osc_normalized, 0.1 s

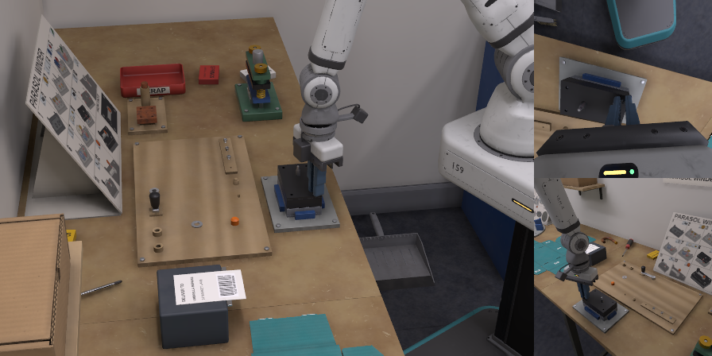R 372 -219 59, -1 0 -100, 15 99 0, 8. Base. Camera 1316 889 1020, -50 -67 -54, -80 60 0

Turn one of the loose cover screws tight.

[0.000, 0.000, 0.000, 0.007, 0.002, -0.328, 0.91, 0.000, 0.000, 0.000]
